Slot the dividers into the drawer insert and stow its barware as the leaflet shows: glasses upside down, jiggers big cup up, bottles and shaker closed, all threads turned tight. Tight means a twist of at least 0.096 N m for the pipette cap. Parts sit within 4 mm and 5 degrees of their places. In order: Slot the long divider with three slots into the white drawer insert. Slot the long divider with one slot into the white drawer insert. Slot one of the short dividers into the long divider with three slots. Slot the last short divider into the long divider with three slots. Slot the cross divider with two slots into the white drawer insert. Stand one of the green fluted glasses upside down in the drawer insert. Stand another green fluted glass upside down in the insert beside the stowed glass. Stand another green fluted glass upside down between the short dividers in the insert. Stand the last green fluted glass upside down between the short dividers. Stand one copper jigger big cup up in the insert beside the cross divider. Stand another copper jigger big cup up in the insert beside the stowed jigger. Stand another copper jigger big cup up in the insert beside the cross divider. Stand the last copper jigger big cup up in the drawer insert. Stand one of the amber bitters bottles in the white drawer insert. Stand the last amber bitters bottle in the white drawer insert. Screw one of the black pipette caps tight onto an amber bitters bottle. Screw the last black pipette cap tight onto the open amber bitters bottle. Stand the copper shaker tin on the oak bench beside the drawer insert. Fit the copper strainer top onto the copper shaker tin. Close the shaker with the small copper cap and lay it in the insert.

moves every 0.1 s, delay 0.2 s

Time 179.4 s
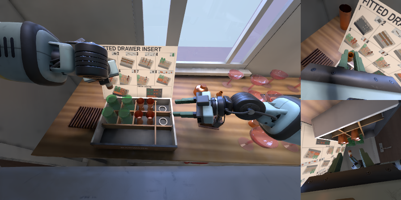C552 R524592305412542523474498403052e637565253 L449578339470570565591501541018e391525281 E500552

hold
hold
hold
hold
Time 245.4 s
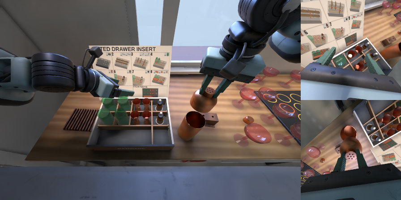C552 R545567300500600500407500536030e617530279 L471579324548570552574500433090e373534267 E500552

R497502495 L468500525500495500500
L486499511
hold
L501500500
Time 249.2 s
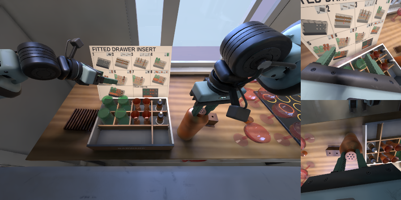C552 R542581293500600501401500488030e618539280 L453580338543570557580499440090e368536261 E500552

R501501500499500500520
R501500500
hold
R500499499
R500497499
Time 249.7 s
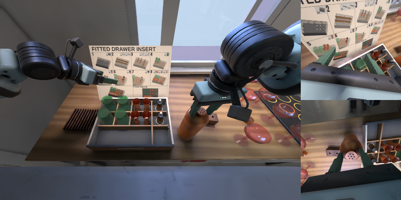C552 R543581292500600500401500487050e618539279 L453579338543570557580499440090e368536260 E500552

R502485500
R507475500
R524479500
R542489501500500500504
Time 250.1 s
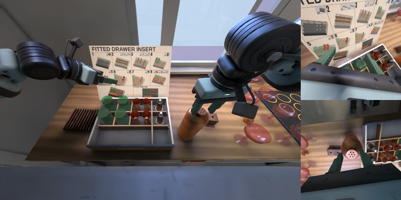C552 R543577292500600500401500487050e618538279 L453579338543570557580499440090e368536260 E500552

R552497502
R554502502500499500500e534507456
R552506503
R550510504
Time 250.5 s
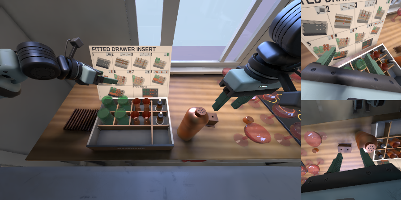C552 R565573293499600500401499487054e633538262 L453579338543570557580499440090e367536260 E500552

R549517507500499499500
R547523509
R543528510
R541531512
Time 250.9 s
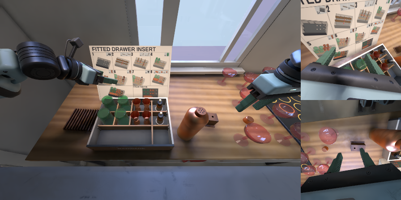C552 R584578295500600500401500486054e640542249 L453579338543570557580499440090e367536261 E500552

R540533512
R540533512500499499500
R539533512
R539533512
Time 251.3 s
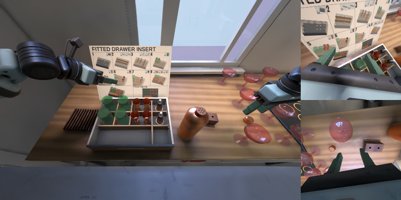C552 R602592301500600500401500486054e644546237 L453579338543570557580499440090e368536261 E500552

R539533513
R538532512
R531530509501499500500
R522527507
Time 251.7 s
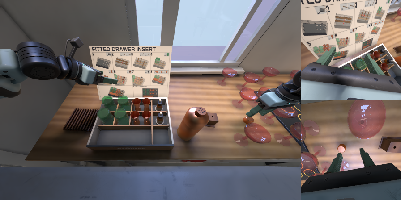C552 R620607306500600499401500485054e645548233 L453579338543570557580499440090e368536261 E500552

R512518504
R505508502
R501502501
hold
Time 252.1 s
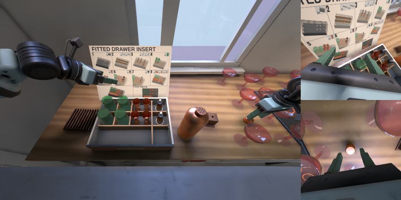C552 R628617308500600500401500484054e645550234 L453579338543570557580499440090e367536260 E500552

hold
R500500500
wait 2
R500510501
R499519501499500500500
R499519500
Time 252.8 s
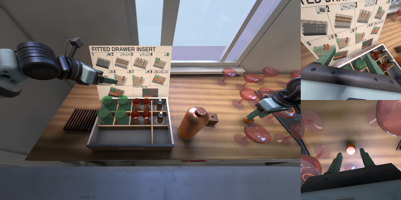C552 R628617309500600500401500484054e645550234 L453579338543570557580499440090e368536261 E500552

R500515501e499501505
R501512500e499500504
R500508500e500499501
R500506499
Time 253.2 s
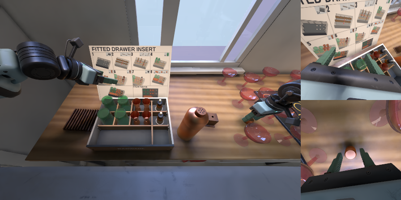C552 R628626309500600499401500484054e644552236 L453579338543570557580499440090e368536261 E500552

R500503500
hold
hold
R500500500500500499460
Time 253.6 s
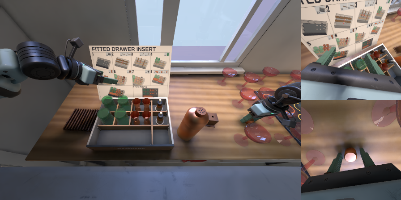C552 R628628309500600499401500484054e644552236 L453579338543570557580499440090e368536261 E500552

R500500500500500499460
R500500500500500500460
R500500500500500501463
hold
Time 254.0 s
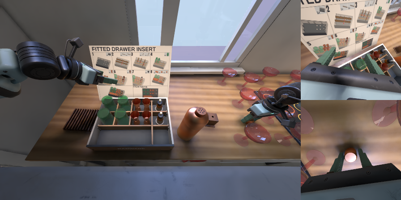C552 R628628309501600499401501484035e644552236 L453579338543570557580499440090e368536261 E500552

hold
R493486499
R484472497
R472468495
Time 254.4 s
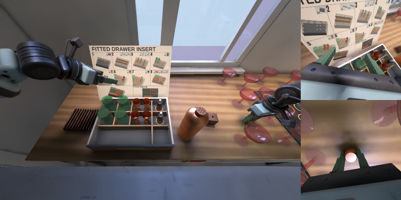C552 R628627309500600499401500484035e645551236 L453579338543570557580499440090e367536261 E500552

R463471493
R458472493
R457473492
R457473492
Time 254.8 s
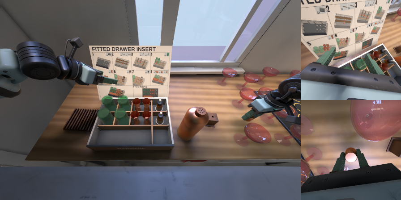C552 R615613306500600500401500484035e645549236 L453579338543570557580499440090e368536261 E500552

R458473492
R458472492
R458472492e493493522
R457472492e490492527
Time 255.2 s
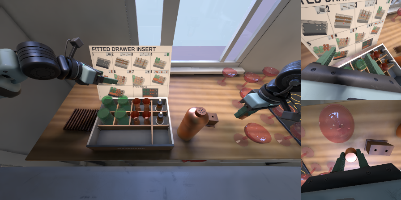C552 R598603303500600500401500484035e643549241 L453579338543570557580499440090e368536261 E500552

R457473493e488491529
R458473492
R458472492
R458473492
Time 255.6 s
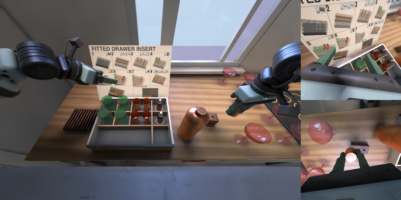C552 R579590299501600500401500484035e639545252 L453579338543570557580499440090e368536261 E500552

R457472493
R458473492
R459474492e471480531
R464479493e473481526
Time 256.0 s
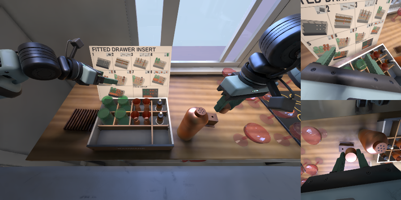C552 R560578296501600500401500484035e630541267 L453580338543570557580499440090e368536261 E500552

R471486495e476486519
R482493497
R491498498
hold
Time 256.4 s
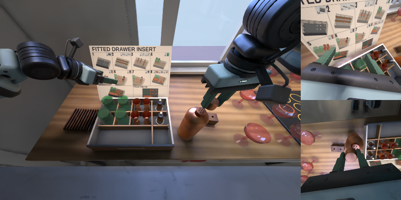C552 R545569293501600500401501484035e618533279 L453580338543570557580499440090e368536261 E500552

hold
hold
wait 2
R500506501495500499500
R500512502491500499500
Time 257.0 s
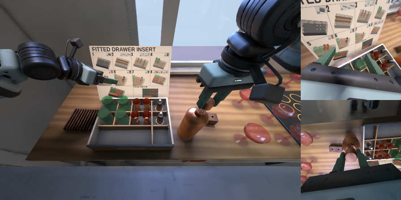C552 R542568292500600499401500484035e616532280 L453580338543570557580499440090e368536261 E500552

R499513502491500499500e497505504
R500510502492500499500e498500502
R500507501494500499500e497498502
R500505501496500500500e498498501
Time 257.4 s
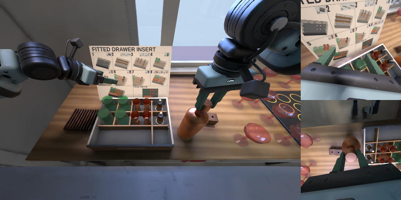C552 R542572293502599489401500484035e615534281 L453580338543570557580499440090e368536260 E500552

R500505500498496500500e498500501
R500505500499490502500e499504501
R500504499499473505500e500507501
R501501499499462507500
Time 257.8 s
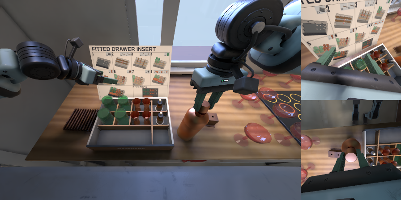C552 R542575293503598482402500482035e614534282 L453579338543570557580499440090e368536261 E500552

R500500499500483503500
R500501499500511498500
R500500499500524496500
R500500499502523496500
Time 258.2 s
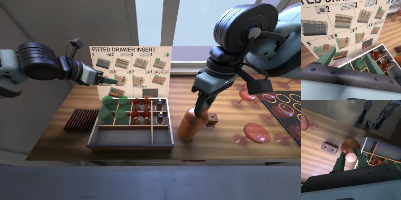C552 R542576293502598482413493452035e614537282 L453580338543570557580499440090e368536261 E500552

R500500498506510499500
R500501498510496502500
R500502499511489503500
R501503500510488502500
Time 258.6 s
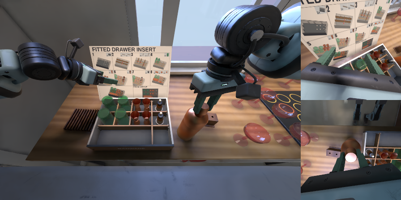C552 R542576292502599488404498473035e616535281 L453580338543570557580499440090e368536261 E500552

R500504501506490501500
R500503501502491500500
R500502501
hold
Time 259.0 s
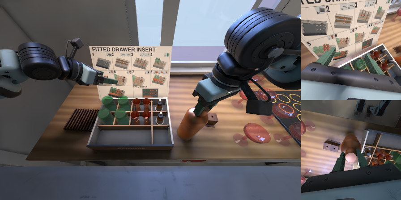C552 R542578292500600500409500459035e617536280 L453580338543570557580499440090e368536261 E500552

hold
hold
R500504500e501498499
R500509500
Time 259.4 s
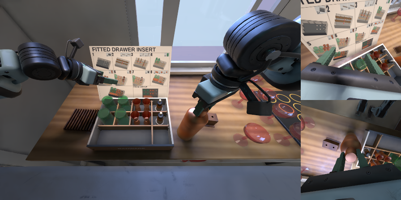C552 R542578292500600500411500455035e617537280 L453580338543570557580499440090e368536261 E500552

R500509500
R500507500
R500509500
R500511500
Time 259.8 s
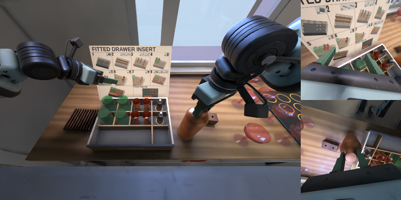C552 R542580292500600500411500455035e618536280 L453579338543570557580499440090e368536261 E500552

R500512500
R500512500499499500500
hold
hold
